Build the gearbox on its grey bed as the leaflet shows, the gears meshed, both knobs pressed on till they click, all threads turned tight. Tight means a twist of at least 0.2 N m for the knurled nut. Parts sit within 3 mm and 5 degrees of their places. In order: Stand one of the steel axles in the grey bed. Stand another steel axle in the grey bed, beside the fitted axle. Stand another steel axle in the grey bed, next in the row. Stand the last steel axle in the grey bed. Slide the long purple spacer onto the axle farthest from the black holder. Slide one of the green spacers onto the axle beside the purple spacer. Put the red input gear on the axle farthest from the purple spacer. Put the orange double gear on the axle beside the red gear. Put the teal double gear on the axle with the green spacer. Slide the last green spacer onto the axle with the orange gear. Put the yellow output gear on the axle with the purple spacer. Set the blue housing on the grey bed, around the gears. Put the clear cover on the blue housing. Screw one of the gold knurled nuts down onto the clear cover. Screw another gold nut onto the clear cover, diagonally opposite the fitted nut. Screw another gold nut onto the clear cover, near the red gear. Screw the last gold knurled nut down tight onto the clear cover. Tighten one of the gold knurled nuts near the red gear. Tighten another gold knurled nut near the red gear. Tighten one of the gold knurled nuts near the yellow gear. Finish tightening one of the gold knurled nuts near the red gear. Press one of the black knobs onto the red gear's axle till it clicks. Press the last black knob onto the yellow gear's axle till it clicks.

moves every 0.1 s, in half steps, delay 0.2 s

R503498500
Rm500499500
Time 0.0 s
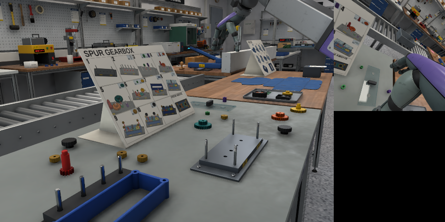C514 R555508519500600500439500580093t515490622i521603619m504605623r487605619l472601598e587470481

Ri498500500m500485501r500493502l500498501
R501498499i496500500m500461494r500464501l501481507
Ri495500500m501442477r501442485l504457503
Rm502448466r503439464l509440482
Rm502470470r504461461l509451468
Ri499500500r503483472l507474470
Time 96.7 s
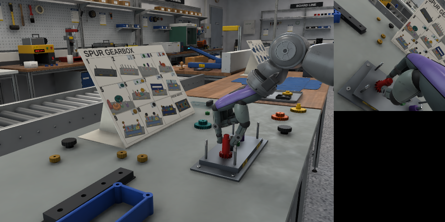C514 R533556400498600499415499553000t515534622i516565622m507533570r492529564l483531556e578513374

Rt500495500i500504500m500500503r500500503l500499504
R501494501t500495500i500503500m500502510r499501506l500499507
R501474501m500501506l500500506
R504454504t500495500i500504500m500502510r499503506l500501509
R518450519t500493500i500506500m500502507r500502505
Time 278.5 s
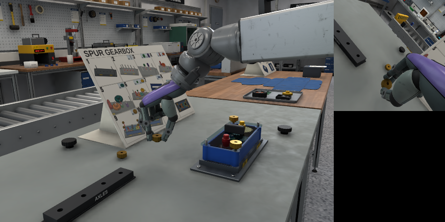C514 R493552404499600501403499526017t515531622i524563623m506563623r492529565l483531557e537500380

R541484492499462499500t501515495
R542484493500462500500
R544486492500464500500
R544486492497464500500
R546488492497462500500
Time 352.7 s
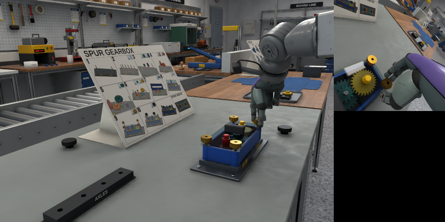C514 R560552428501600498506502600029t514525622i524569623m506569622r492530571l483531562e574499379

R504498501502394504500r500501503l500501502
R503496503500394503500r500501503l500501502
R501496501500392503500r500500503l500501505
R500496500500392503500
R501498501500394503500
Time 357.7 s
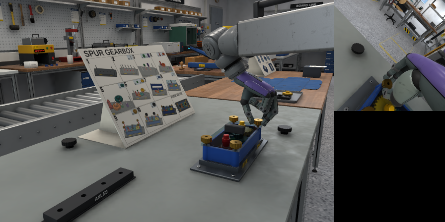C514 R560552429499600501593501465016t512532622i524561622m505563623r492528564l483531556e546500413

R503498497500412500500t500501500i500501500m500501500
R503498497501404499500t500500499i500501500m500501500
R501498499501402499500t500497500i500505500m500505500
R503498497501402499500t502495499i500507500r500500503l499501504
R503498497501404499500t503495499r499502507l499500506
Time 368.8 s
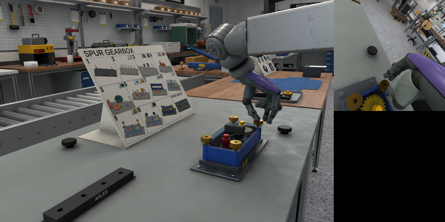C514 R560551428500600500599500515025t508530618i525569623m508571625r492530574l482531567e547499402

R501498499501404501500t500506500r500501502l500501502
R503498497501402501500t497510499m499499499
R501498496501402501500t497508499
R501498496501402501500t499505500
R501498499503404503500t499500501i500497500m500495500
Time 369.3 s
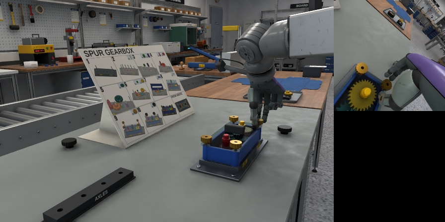C514 R560552428500600499551501586034t516522621i524570623m506571623r492531578l482532570e560499383

R503498500503404503500t500503501i500496500m500495500
R503496500503424503500t500504500i500496500m500494500
R503496500503460503500t500505500i500496500m500494500
Rt500505500i500496500m500494500
Rt500504500i500496500m500494500
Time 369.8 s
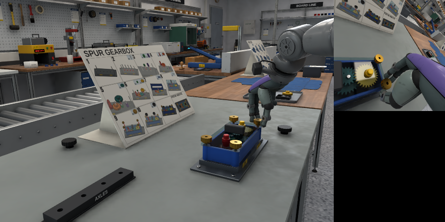C514 R560552428500600500477500597024t515527622i524566623m506565623r492532578l482532570e580499380

Rt499500500i500495499m500500499
R501498499500522500500t500506498i499497499m500495498r500500499
R501500499497560500500t501517494i498493498m500490495r500499496l501499497
R501500499499588501500t503525490i498489497m499486494
R501498499500598500500t505526489i498486496m499485493r500499496l502499496
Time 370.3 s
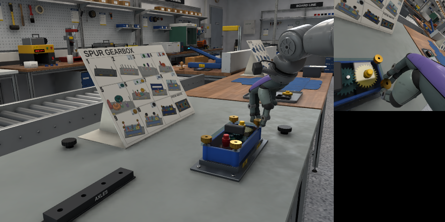C514 R560552428499600500487500599018t515529622i524563623m506562623r492532578l482532570e580499379

R500496500500600497500r500499496l502500496
R499496501500600497500t509524490r500499496l502500496
R499496501499600499500t512524490r500499496l501499496
R499496499499600499500t516524490r500499496l501499496
R494496503499600499500t517523490i497488496m499491496r500499496l500499496
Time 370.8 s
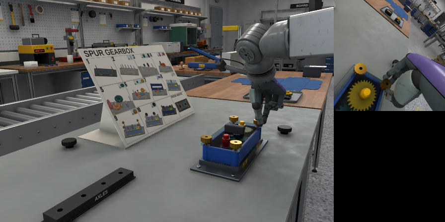C514 R561552428499600500569501572012t506533620i525561622m506558622r492530572l484531564e560499383

R495496506499600499500t512520491i497489497r500499496
R493496507499586499500t513521491i497486496m499490496r500499496l500500498
R495496509497558500500r500500496
R497496509499540501500
R497496509499534501500t515518493m500490495r499500497l500501499
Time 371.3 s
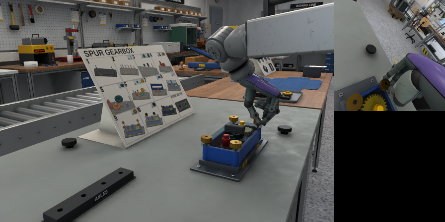C514 R560552427500600501600500497002t502540618i524560622m505554621r492528567l483530558e547500402

R496496507499534501500
R496496507499534501500
R497498509499526501500
R499498510499512501500t516516494i497484495m501486495r500500498
hold
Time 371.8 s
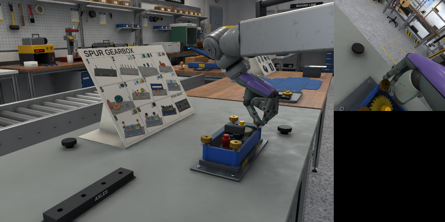C514 R560552427500600500594500466000t501545617i524560622m504555621r492528565l483531557e546500411

hold
Rt514517493i496483494m497484492
R500502503500500500500
hold
Rm501483492
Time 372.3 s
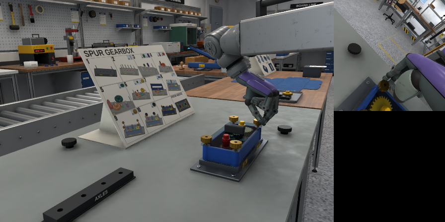C514 R561552427500600500593500463000t503549616i525558622m506555624r492528564l483531556e546500413

hold
Rm502482491
R500500500500500500500
hold
Rt513514493i497486495m500483491
hold
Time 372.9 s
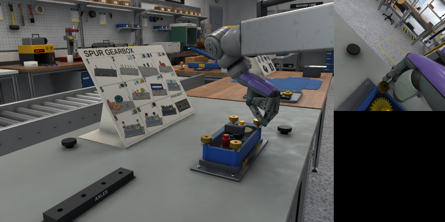C514 R561552426501600500593499462000t505549616i524555621m505555624r492528564l483531556e547500412

R497500503t513513493m499484492
R493500507500490503500t511506496i497493497m499491495r500501502l501500502
R489500514500476503500t508489502i499505501m500506500r500501506l501500508
R489500514503444503500t506476504i499514502m497516501r499502511l500501512
R492502512503414503500t507472505i500513501m499515500l500501508
R495504509501396501500t509469508i499512500m499511500r499502505
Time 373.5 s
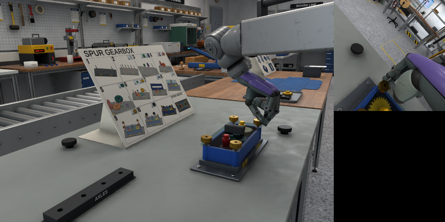C514 R561552427500600499596500474000t505549614i525559622m507558624r492529569l483531561e547500411

R495504506501392501500t512470508i499505500r500501503l500501502
R497504503503392500500t515479505i499501500m500501499l500501502
R501500499503392500500t505499501l500501502
R503498497503392500500t499508500i500499500m500499499l500500503
R503498497501394501500t496510500l500500502
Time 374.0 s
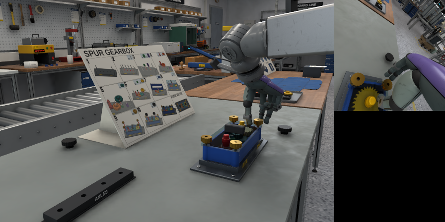C514 R559552429499600499578501563043t518514622i523571623m506572624r491531578l482532568e553499390

R503498497501394501500t497507500l500500502
R501496499503392503500t499504500m500499500
R501498499503394503500t499503500
R503498500503394503500
R504496501503394503500t500501500
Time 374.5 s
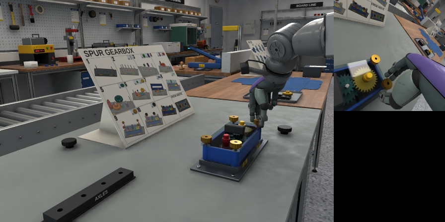C514 R559552428500600499491501600031t515525622i523570623m506571623r491531578l482532570e575499379

R504496501502394504500
R501496501500392503500
R501496501500392503500
R499498499499392504500
R496496493499390504500
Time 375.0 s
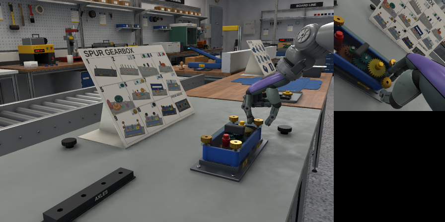C514 R560552429501600500413501549029t515526622i523570623m504569623r491531578l482532570e593499392

R499496499500392503500m501501500
R500498500499394501500
R501500501500394500500t500499500
R501498501500394500500t500501500i500498500m500498500
R500498500499394499500t500505500i500494500m500494500
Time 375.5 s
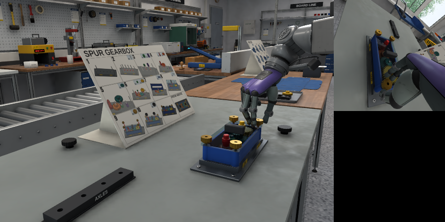C514 R560552428499600501411500454029t515526622i523570623m507570623r491531578l482532570e591500417

R500498500499398499500t500505500
R500498500499432499500t500505500i500494500m500494500
R500498500499474499500t500504500i500494499m500499500
Rt500503499i500497500m500497499
Rt501513495i499493498m499492496r500499497l501500498
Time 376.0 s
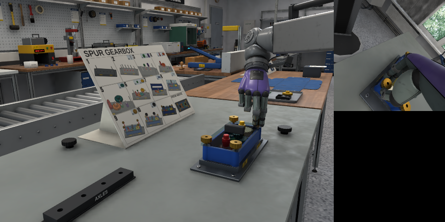C514 R560552428499600500470500404020t515530622i524564623m507565624r491531578l482532570e574500432

R501498499t502522491i498488497m499487495r500499496l501499496
Rt502522491r500499496
R501496499500520500500i498488497r500499496l501499496
R501498499500562500500t501522491i498488497r500499496l501500496
R503498497500594500500i498487497r500499496
R501498499500606500500t504523490i498487496m500488494r500499496l501500496
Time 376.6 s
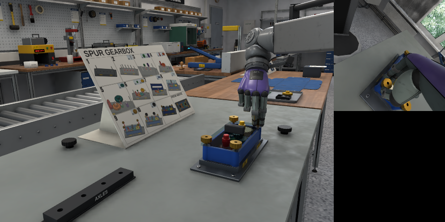C514 R560552428500600500460500408016t515532621i524563623m506563623r491530574l483531565e575500432

R500498500501606501500t508524489m499486493r500499496l501500496
R500498500500500500500t512524490m499485493r500499496
R503498497t515524490i496487496r500499496l500500497
Rm500488495r500500496
hold
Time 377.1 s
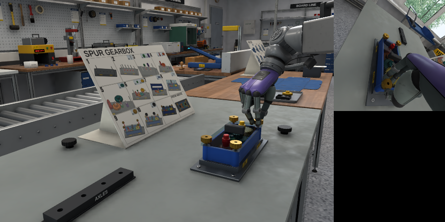C514 R559553429500600499421500439014t510533621i525562623m505561622r492529569l484531559e588500422

Ri497484496m500490496r500500497
Rt511524490i497485496m500491496
R504498496500490500500t506512496i499493498m500495498r500500499
R504498496500478500500t500501500i500501500m500500499r500500501
R504496496500478500500t500499500m500501500
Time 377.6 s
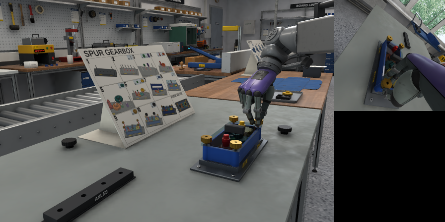C514 R559552428500600500422500437015t511532621i524562623m505561622r492528565l483531557e586500425

Ri500501500
R504498496500524500500i500501500m500500499
R503500497501572499500t501500500i500502500m500501500
R503500497501602499500t502495500i500506500m500504500r500500501l500500502
R504498498501612501500t504491500i500508500m501508500r500502505l500500506
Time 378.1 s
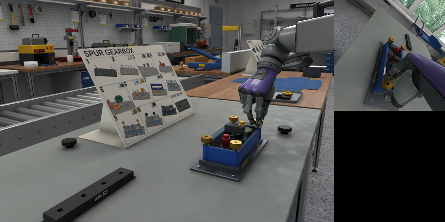C514 R560552428500600500420500440020t510530622i524565623m505565622r492528567l483531557e586500425

R501498499501612501500t504493500i500505500m501509500r500501506l499500505
R501498499501612501500t503497500m501505500r500500505l499501509
R500498497503610500500m501500500r500500505l499501505
R501498499503612500500r499502505l500501506
R501498499503610500500l500501504
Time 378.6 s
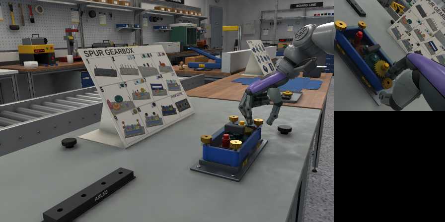C514 R560552428501600499407501537035t514522622i524572623m506573622r492529573l482531565e595499401

R499496499503606500500l500501504
R499496499504606498500
R500498500503606497500
R499496501503588497500
R499496501504546498500
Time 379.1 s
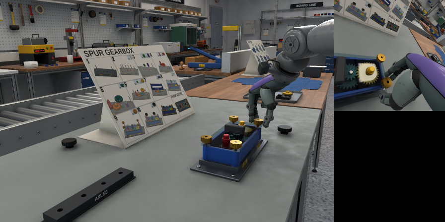C514 R560552428499600499481501598034t515523622i524572623m507572622r491531578l482532570e583499380

hold
R503498500
hold
R500498500500500497500t500503501i500495500m500498501
R501500501500504497500t500504501i500493500m500496501
R501500501499506499500t500505500i500493500m500496500
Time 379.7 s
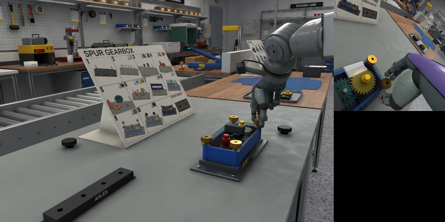C514 R560552428500600500511500599034t515523622i524572623m507572622r491531578l482532570e573499378

R501500501499506499500t500506500i500493499m500494500
R500498500500504500500t500506500i500493499m500494500
R500498500500504500500t501506500i500499500
R501498499500506500500t502507499m500494500
R501498499500506500500t502503499m500494500
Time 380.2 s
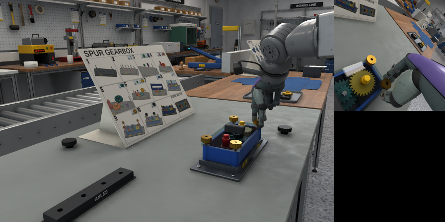C514 R560552428501600500515500599021t513528623i524563623m507565623r491531578l482532570e571499379

R501498499500508500500t502507498i499496499m499498499
R500498500500514500500t503516495i498491498m499494497r500499497l501500498
R500498500501520501500t504525490i498487496m499490494r500499496l501499496
R500498500501526501500t506528489i498485496m499488494l502499496
R500498500500532500500t508526489r500499496l502499496
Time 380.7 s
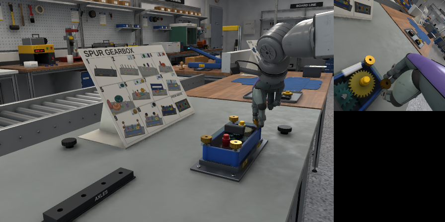C514 R560552428501600499523500597018t512530622i524563623m506562623r491531578l482532570e570499379

R500496500500534500500i497486496r500499496l502500496
R500496500501532499500t511525490r500499496l501499496
R500496500501530499500r500499496l501499496
R501498501500526500500t513524490i497486496r500499496l500499496
R501498499500518500500
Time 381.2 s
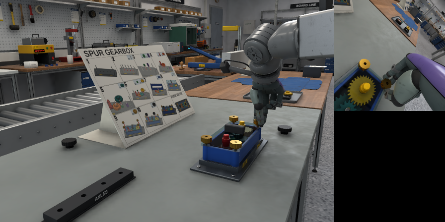C514 R560552428501600500548500588013t508533621i525561623m505560622r491530572l484531562e563500381

R501498499500512500500t516524490r500499496
R500498500500510500500t516524490r500500496l500501499
R500498500500510500500
R500498500500510500500t517524489r500500496l500501499
R501498499500510500500
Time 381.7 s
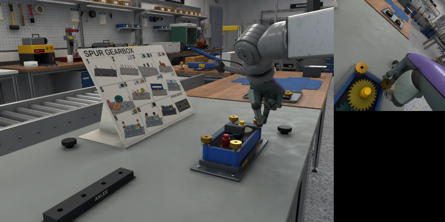C514 R560552428501600500561499579012t507533621i525560622m505560622r492528568l483530558e559500383

R503498500500510500500t519525489i496486495m500489495r500500497
R501498499500500500500
Rt520524489i495484495
hold
hold
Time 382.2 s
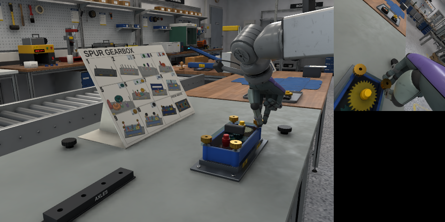C514 R560553428501600500565499576012t507534621i526561623m505560622r492529565l483531556e558500384

Ri496481494m500494497r500500498
Rm501498499
R495498506500508503500
R493498507502518504500
R492498509500524503500
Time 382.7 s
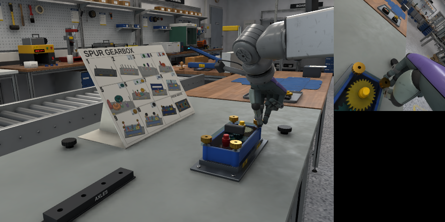C514 R561552427501600500564499576010t510534621i524563623m505555620r492528565l483531556e559500383

R492498509501526501500
R493498507501526501500t508523490i498486496m499494497
R493498507500526500500
R493498507500526500500
R495496506500526500500t513522491m500493497
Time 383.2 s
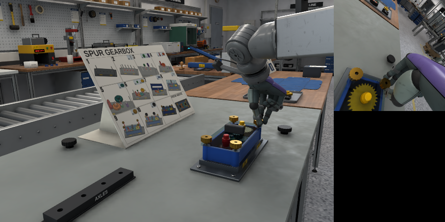C514 R561553428500600500578500562010t507534621i524562623m506556621r492528564l483531556e555500387

R495496506499520501500
hold
hold
R500500500500500500500
hold
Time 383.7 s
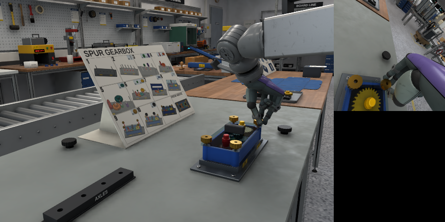C514 R560552428500600500588500547008t503537619i524561623m505558621r492528564l483531556e552500391

hold
hold
R500498500500500500500
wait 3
R501498499500500500500
hold
hold
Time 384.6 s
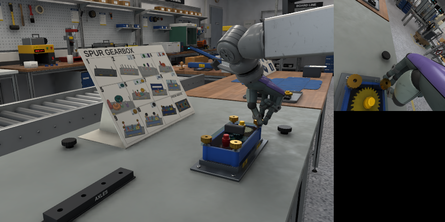C514 R560553428500600500588500548007t504538619i524561623m505557621r492528564l483531556e552500391

hold
R500498500500498500500t512519492
R496496504500488503500t512515494i497490497m500496498r500501500l500500502
R493496507500478503500t511503499i499498499m501504500r500500503l501499505
R495496506501470501500t509490502i500508501m501512502r500502510l500501509
R496496507500466500500t508487502i500509500m501514502r500501508l499500508
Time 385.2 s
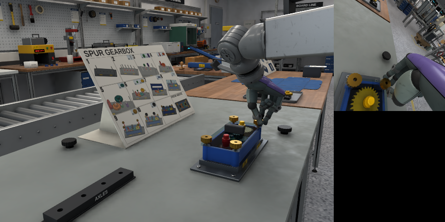C514 R560553428500600500586500551007t504537619i524562623m505557621r492529565l483531556e552500390

R497498506500454500500t510487502i499509500m501513501
R501500501500442500500t506492501i500504500m500506501r499501503l500500503
R503498497501438501500t503497501i500501500m500501500r499501504l500501506
R503498497501442501500l500501504
R504498498501462501500t499501500
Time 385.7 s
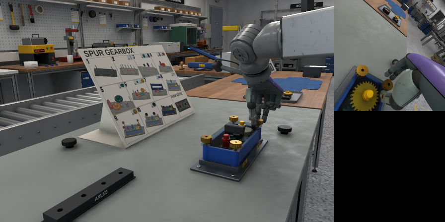C514 R559552429500600500561500580035t515523622i524572623m507573623r492530574l482531566e559499384

Rl500501502
hold
R501498499
hold
Rt500502500i500497500m500498500
R503498497500502500500t500505500i500494500m500495500
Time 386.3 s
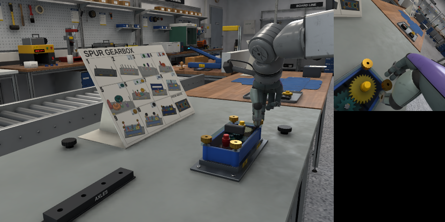C514 R559552429500600500536500593035t515523622i524572623m506572623r491531578l482532570e566499380

R506498497500504500500t500505500i500494500m500495500
R506498497500504500500t500505500i500493500m500495500
R504498498500506500500t500505500i500494499m500495500
R501500499500506500500t499505500i500494499m500495500
R500500500500506500500t499500500i500499500m500495500
R501498499500506500500i499501500m500495500
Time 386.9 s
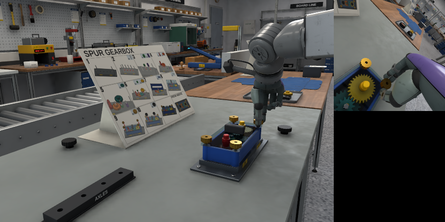C514 R560552428500600500539500592022t516528622i524564623m506566623r491531578l482532570e566499380

R501500499500506500500t501507498i499498500m500497499
R501500499500510500500t502517494i499492498m500494497r500499496l501499498
R501498499500516500500t502522492i499489497m499491495l502499496
R501498501500524500500t502520493r501499496
R503498500499530499500r500499496l502500496
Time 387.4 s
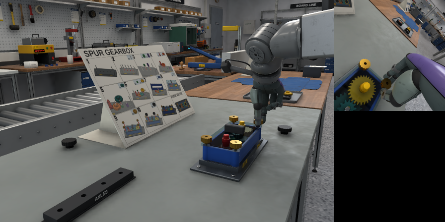C514 R560552428500600500546500589018t515530622i524563623m506562623r491531578l482532570e564499380

R503498500499532499500t504519493r500499496l502500496
R503498500500532500500t505520492m500491496r500499496
R503498500500532500500t507523491i497489497m500490496r500499496l501499496
R503498500500530500500t508525490i497488497m500488495r500499496l500499496
R503498500500528500500t510526488i497487496m499487494r500499496
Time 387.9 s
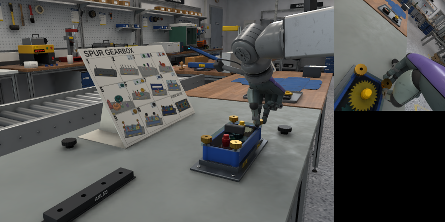C514 R560552428500600500567500574016t512531621i525562622m506562622r492529572l484531563e558499384

R503498500500526500500r500499496l500500498
R503498500500526500500t511527488r500500496l500501498
R501498501500526500500
R501498501499526501500t512526489i496486496m500491496r500500497
R501498501499524501500
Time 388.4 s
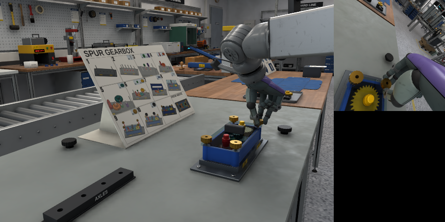C514 R560552428500600500584500555013t510532621i525562623m505559621r492528567l483530558e553500389

R501498501500518500500t514526489r500500497
R500498503500512500500
R501498501500510500500
R501498501500510500500t516526488i497484495r500501498
R501498501499510501500
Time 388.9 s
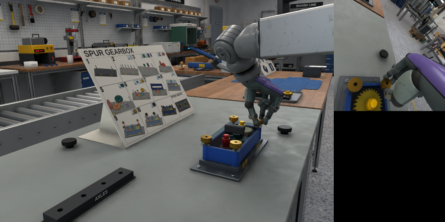C514 R560552428500600500592500539013t509533621i524562623m505560622r492528565l483531557e550500393

R501498501499510501500t518526488
R501498501500510500500
R500498503500510500500
R502498504500508500500
R500498506500508500500
